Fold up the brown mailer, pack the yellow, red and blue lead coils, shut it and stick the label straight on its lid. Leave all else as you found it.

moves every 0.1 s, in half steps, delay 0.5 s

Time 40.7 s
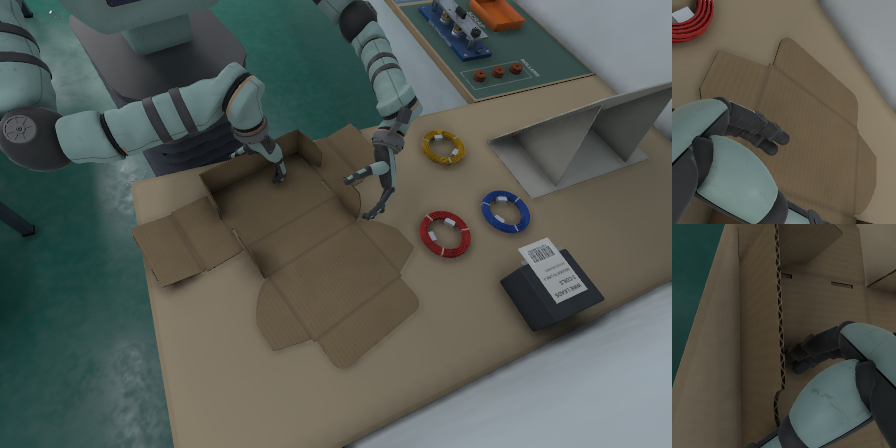C560 R470653370456590506589545488081t513489603i518589604m503588606e401608340 L523641344425514436445434550071t513502605i518418606m503418605e523620456

L502502497
Rt498504501m499515497
hold
Rt498503500m499516496
hold
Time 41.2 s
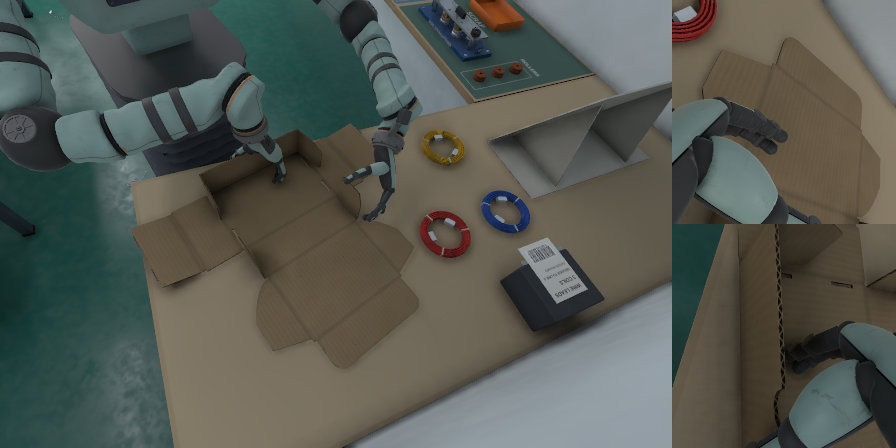C560 R470653370456590506589544488081t513492604i518589604m504588606e401608340 L523640344425514435444434550074t513504604i518417605m503418605e523620456

Rm499517496
hold
Rm499518496
Rt498500499
Rm499519496
hold
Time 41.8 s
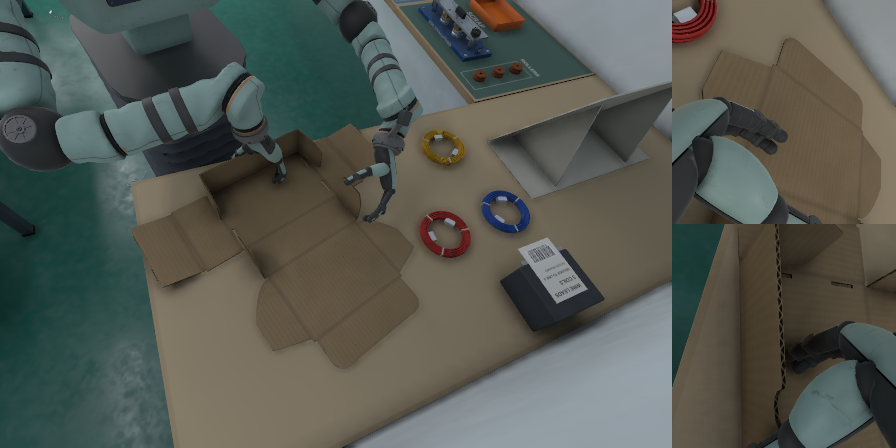C560 R470653370456590506589544488081t513494604i518589604m503588605e401608340 L523641344425514435444434550074t513504605i518417605m503418605e523620456

hold
Rm499520495
Rm499521495
hold
hold
Rt499501500m499522494
hold
Rm499522494
Rt499500500m499523494
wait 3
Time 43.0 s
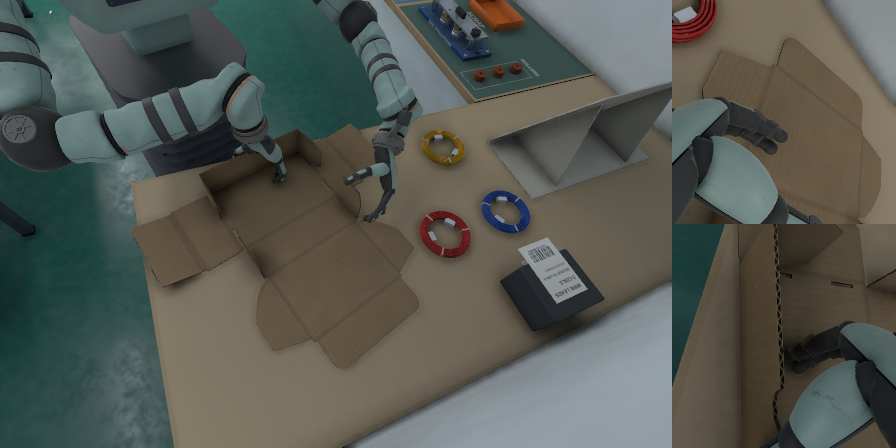C560 R470653370456590506589544488081t513494603i518589604m504588606e401608340 L523641344425514435444434550074t513504605i518417605m503418605e523620456

Rm499523493
hold
Rm499524493
hold
Rm499524492
Rm499525492
hold
Rm498525492
hold
Rm498526491
Rt499500500
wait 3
Rm498527490
Rt499501500
hold
hold
Rm500522492
Rm500520493
Rm501518494
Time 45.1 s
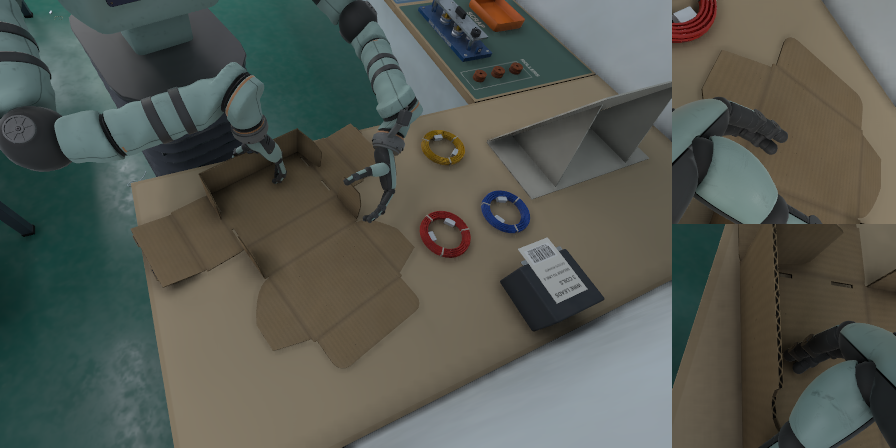C560 R470653370456590506589544488081t513493603i518589604m503589605e401608340 L523641344425514435444434550074t513504605i518417605m503418605e523620456

Rm501517495
hold
Rm501516496
Rm501515496
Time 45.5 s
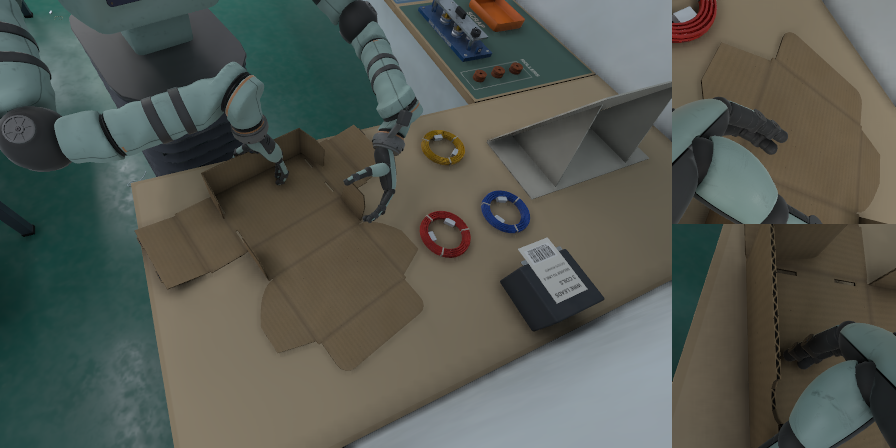C560 R470653370457590506589544488081t514494603i518589604m502595603e401608340 L523641344425514435444434550074t513504605i518417605m503418605e523620456

Rm501514497
Rm501513497
Rm502512497
Rt498500500m502512497
Rm502511497
Rm502510498
hold
Rt498501500m502509498
Rm502508499
hold
Rm502507499
Rm502506499
hold
Rm502505500
Rt497501500m502504500
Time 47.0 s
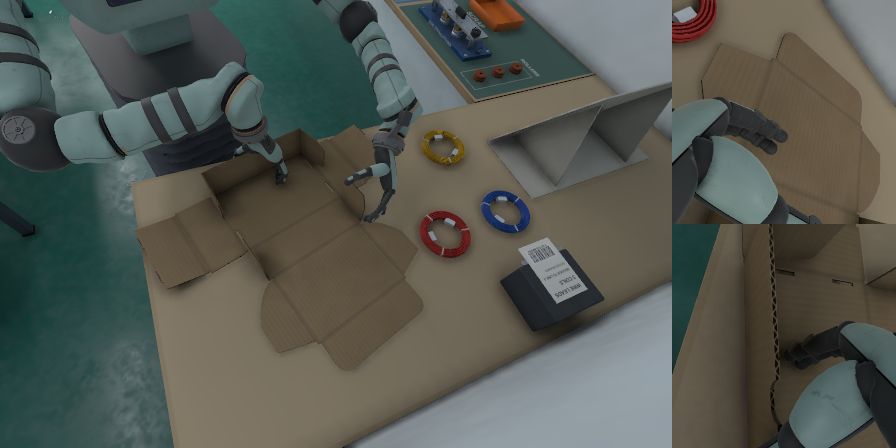C560 R470653369457590506589543487081t514494603i518589604m503593604e401608340 L523641344425514435444434550074t513504605i518417605m503418605e523620456

hold
Rm502503501
Rt498501500
Rm502502501
Rt499501500
Rm502501501
hold
Rm502500501
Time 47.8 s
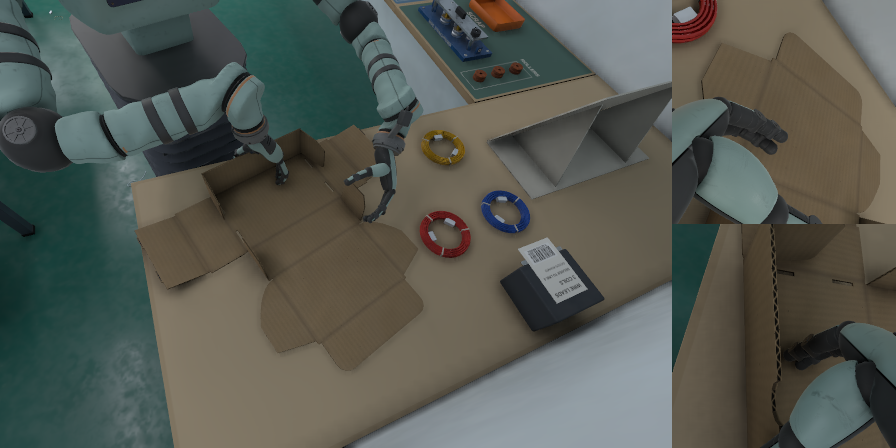C560 R471653369457590506589543487081t513494603i518589604m503592605e401608340 L523641344425514435444434550074t513504605i518417605m503418605e523620456

Rt499500500
Rm502499501
Rm502499502
Rt500501500m502498502
hold
Rm502497502
hold
Rm502497502
Rm502496502
hold
Rm502495502
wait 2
Rm502494502 L502518501509500505500
L503536502515500507500
Rm502494503 L497530508512498504500
L489514514
L482490524491502495500
L478472531479504491500
Rm501495502 L477468533471504488500
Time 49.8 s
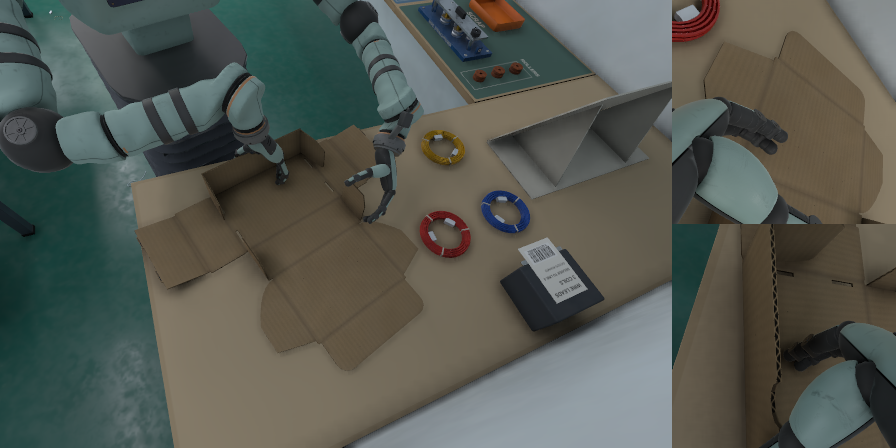C560 R471653369457590506589543487081t513494602i518589604m504591605e401608340 L524644344425515436446431547074t513504605i518417605m503418605e523619455

Rm501495502 L474472530468504486500
L471476531467504480500
L469480534464506478500m499504500
Rm499499501 L466486537467504480500m499505500
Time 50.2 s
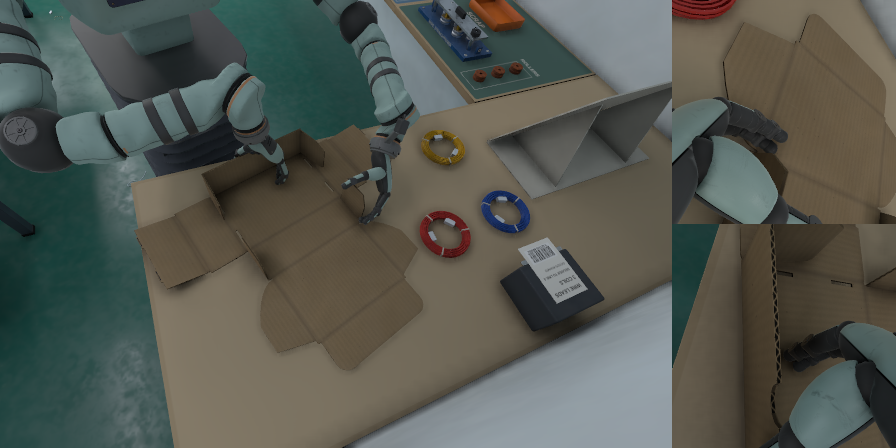C560 R471653369457590506589543488081t513494602i518589604m504590605e401608340 L522645348425515436445432549074t513504605i518417605m503418605e523622462

Rm499502500 L466490537475502486500m499506501
Rm498505500 L466494537481504488500m498507501
Rm498506500 L466498537486506489500m497508501
Rm498508500 L466504537490506490500m497510501
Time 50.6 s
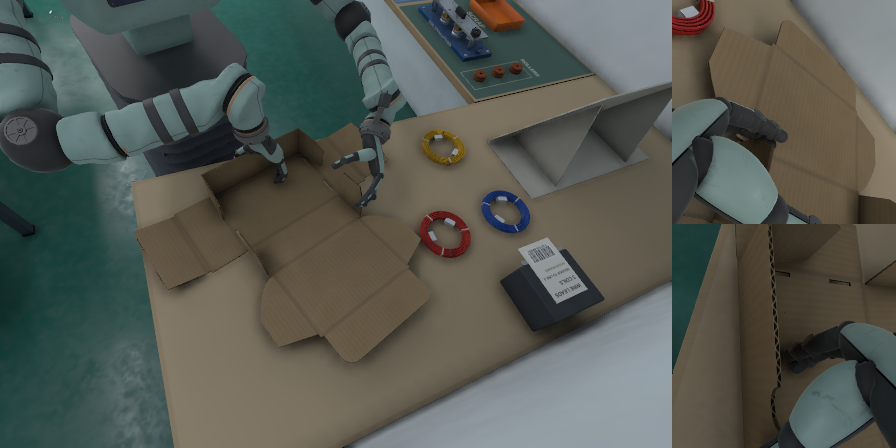C560 R471653369457590506589544488081t513494602i518589604m505586606e401608340 L516640355424510435439454564076t513504605i518417605m504414605e518629472

Rm497509499 L468510538492508491500m495511501
Rm497510499 L468520541492508491500
Rm496511498 L471528538493506490500m492511501
Ri500499500m496512498 L482530524490506487500m491510501
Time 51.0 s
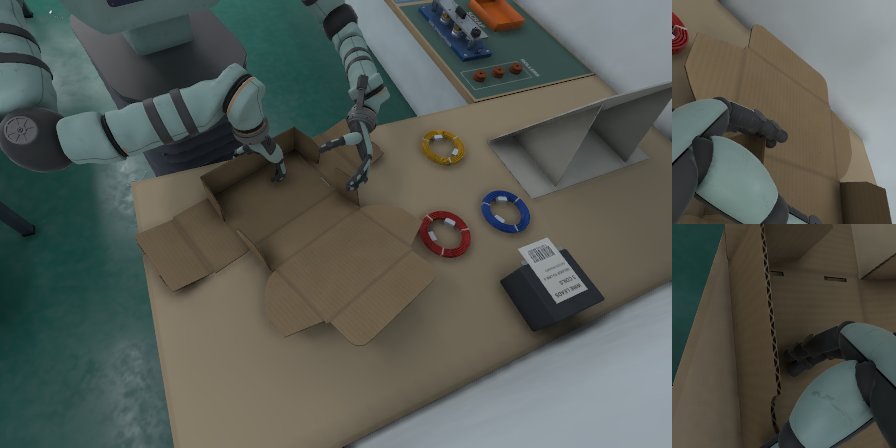C560 R470654370456590506589544489080t513493602i518589604m506583606e401608340 L510637363424507436436475573076t513504605i518417605m507412604e511635481

Rm496513498 L495530509487504485500m489509501
Rm496513498 L500530500483504482500
Rm496513498 L501530498482506484500m489505501
Rm496514498 L502524497491504493500m488504501
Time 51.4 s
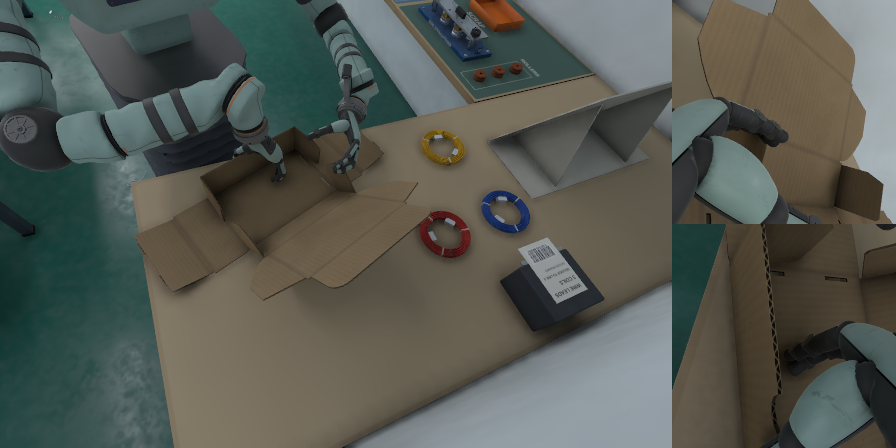C560 R470654370456589506589545489081t513494602i518590604m505584606e401608340 L503638372422510439438490578074t513504605i519418606m510416604e505639488

Rm496515498 L502520497
Rm495516497 Lm488505500
L502518497508500506500m488505500
Rm495517497 Lt497501500m487505500
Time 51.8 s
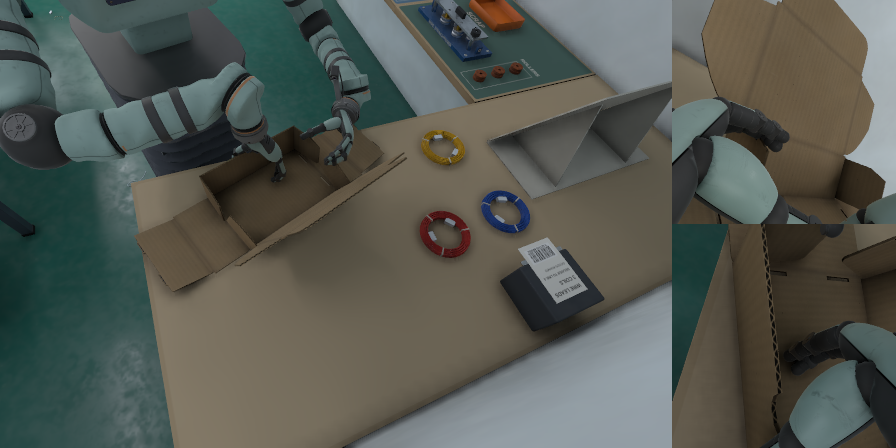C560 R469653370456589506589545489081t513494602i518589604m504585605e401608340 L502641374422513439441513579072t513504605i519418606m509420605e495645486

Rm496518496
Lm487505499
Rm496519496 Lt497500499m487506499
Rm496520496 Lt497500499m487506499
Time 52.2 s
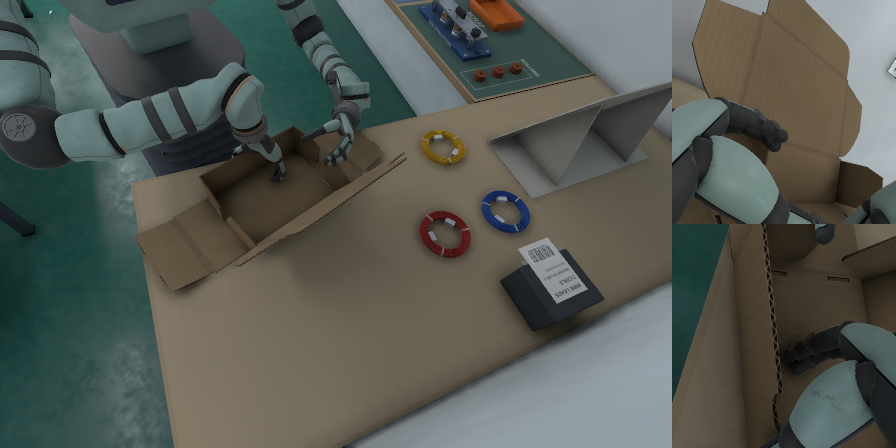C560 R469653370456589506589545489081t513494602i518589604m504586605e401608340 L502642375422514439442520579073t515503605i518417605m507418606e493646485

Lt496500499
Rm495521495 Lm487506500
Lm487506500
Rm495521494 Lm486506500
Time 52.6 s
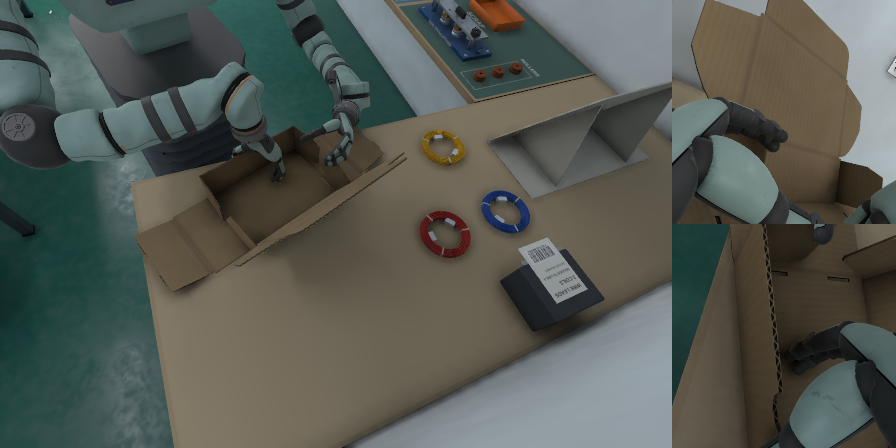C560 R469653370456589506589545489081t513494602i518589604m503586605e401608340 L502641375422514439442520579074t514504605i518417605m506418605e493646485

Rm496521494
Lt496502500m486506500
hold
Lm486507500
Rm497517495
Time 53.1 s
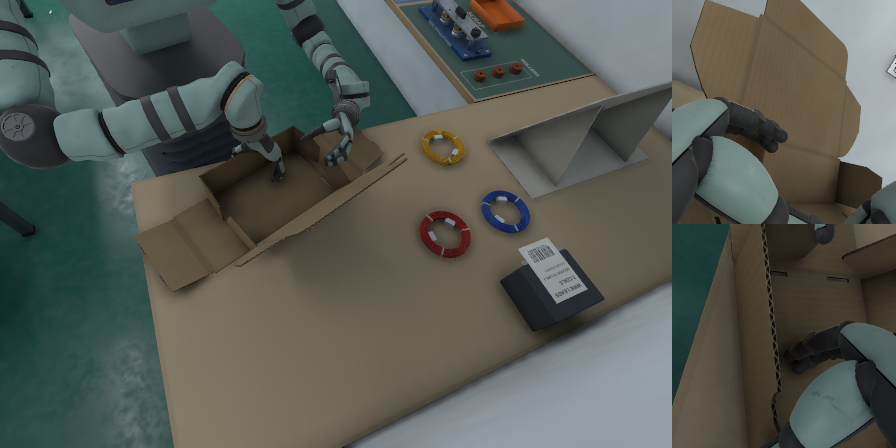C560 R469653370456590506589544489081t513494602i518589604m503588606e401608340 L502641375422514439442520579073t513503604i518417605m505418605e494646485

Rm498515495
Rt500500501m498513496 Lt499497500i500502500m495503500
Rm498510497 Lt500491501i500506501m498504500
Rt501500500m498507498 Lt500486502i500509501m499505500
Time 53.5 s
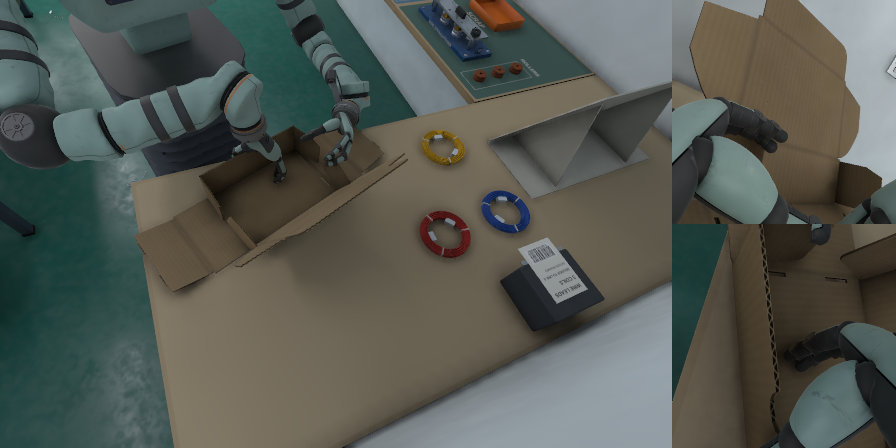C560 R469653370457590506589544489081t513494602i518589604m502593605e401608340 L501641375422514439442521579075t512505605i518417605m504417605e493646485

Rm499504500
Rm499502501 Lt499496500i500502500
Rm499500502 Lt499503499i500497500m493504501
Rm499498502 Lt500506499i500495500m493503501
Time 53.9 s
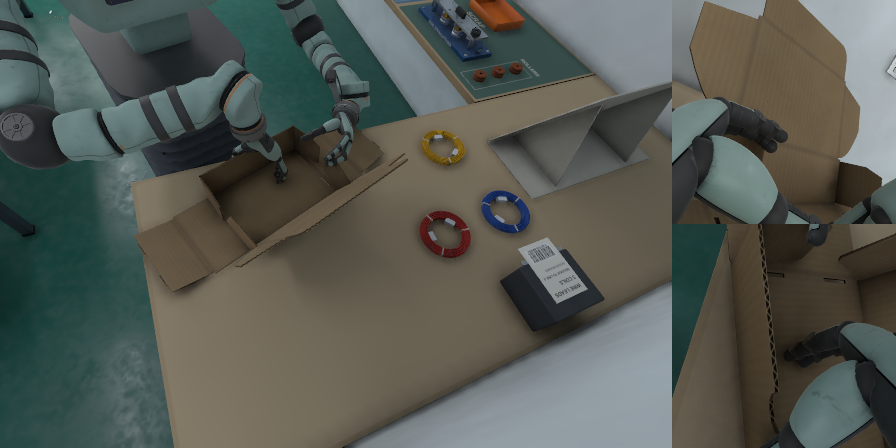C560 R470653370457590506589543488081t513494603i518589604m503598603e401608340 L502641375422514439442520579073t513503605i518418605m506416605e493646485

Rt499501500m499496502 Lt499507499i500495500
Rt498501500m500494503 Lt499507499i499496499m493504501
Rm500493503 Lt498507499m492504501
Rt497501500m500491504 Li499497499
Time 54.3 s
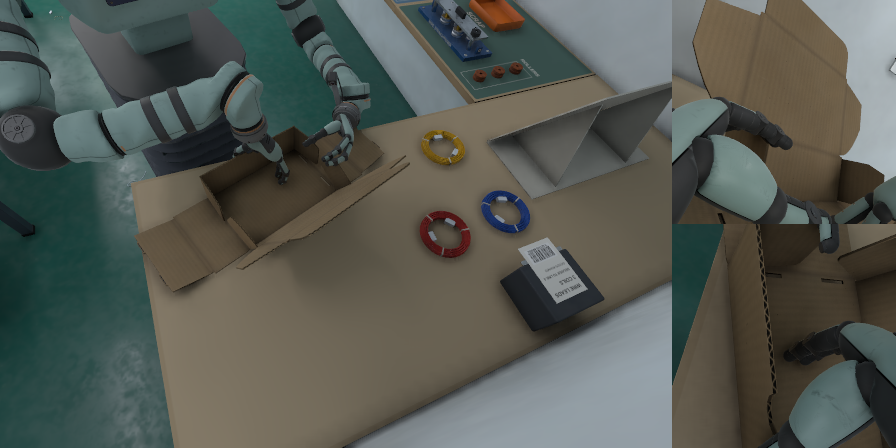C560 R470653370458590506590543488081t515493603i518589604m503599603e400608340 L502642375422514439442519579058t513492606i518426606m511416604e494646485

Rm500490504 Lt498506499
Rm500488504
Rm500487504
Rm500486504
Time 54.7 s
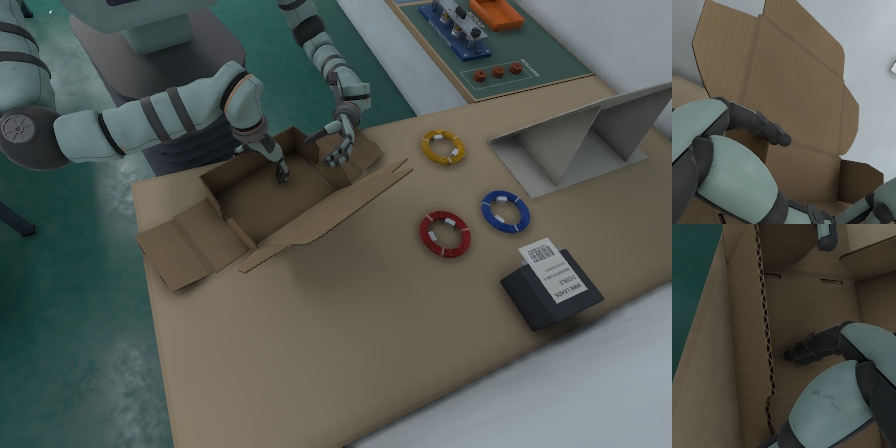C560 R470653370458590505590543488081t515494602i518589604m503598603e400608340 L502642374422514439442518579065t515496606i518422606m511413604e494646485

Rm500484504
Rm500484504 Lt498504499i500497499
Rm500488503
hold
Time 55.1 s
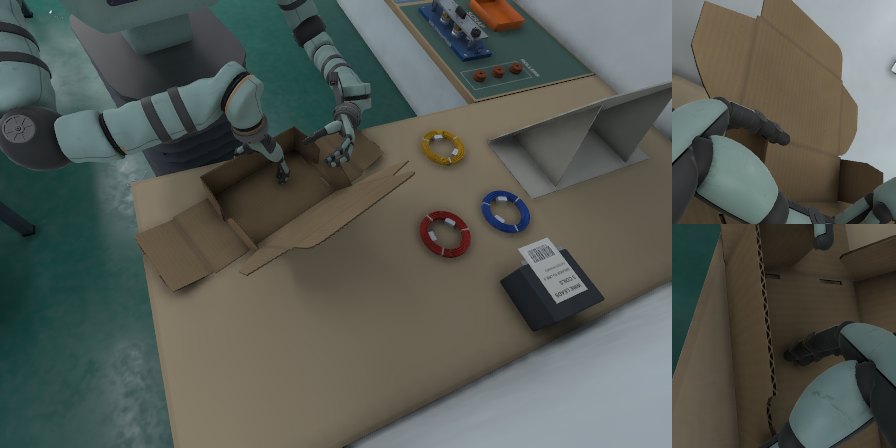C560 R471653370458591505590543488081t513494602i518589604m503597603e401608340 L502642374422514439442518579069t515498605i518421606m511412604e494645485

Rm500498501 Li499498500
Rm500501500
Rm500504500
Rm500505499
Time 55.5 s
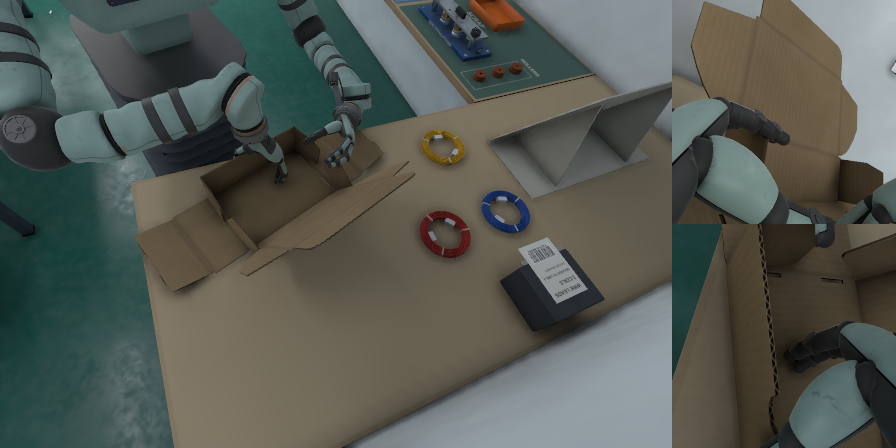C560 R470653370457590506589544488080t513494602i518589604m503584606e401608340 L502642374422514439442518579070t515499605i518420606m511412604e494646485

Rm500507499 Lt498503500
Rm500509498
Rm500510498
Rm500511498 Lt498498500i499501500m492508501
Rm500511498 Lt498493501i499504501m492509502
Ri500497501m500512498 Lt498488501i499507501m492511502
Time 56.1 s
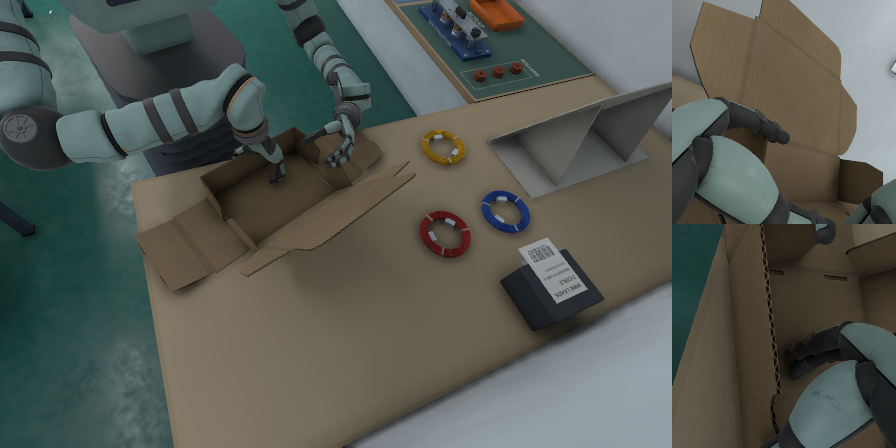C560 R470654370456589506589545488080t513494602i518590604m503582606e401608340 L502642374422514439442518579073t515501605i518420606m511411604e494646485

Ri500495501m500513498
Ri500494502m500514498 Lt499494500i500503500
Ri500493502m500515498 Lt499512498i500492499m494503501
Ri500500501m500516497 Lm494503501
Ri500504500m500517497 Lm492504501
Lt498511498i500495499m491507501
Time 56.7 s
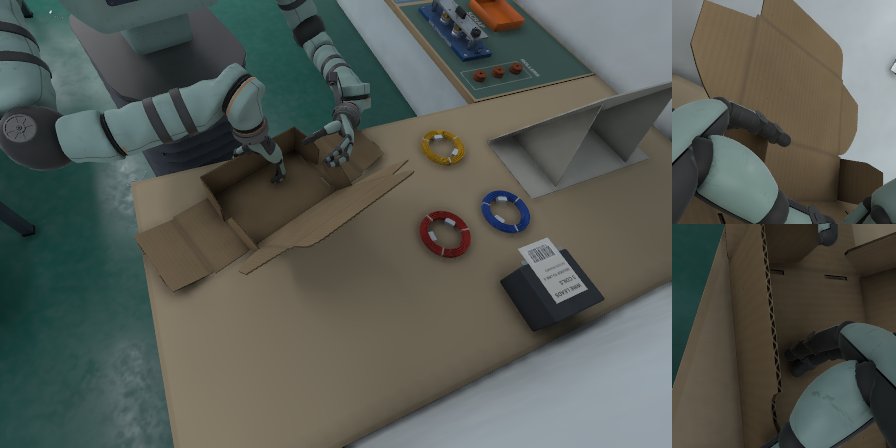C560 R470654370456589506589545488081t513494602i518590603m503584606e401608340 L502642374422514439442519579062t514494606i518425607m511414604e494646485

Rm500518496 Lt497510498m490509501
Rm500519496 Lt496510498m490510501
Ri500502499m500520495 Lt496510497m489511501
Rm500521495 Lt495508497m489512501
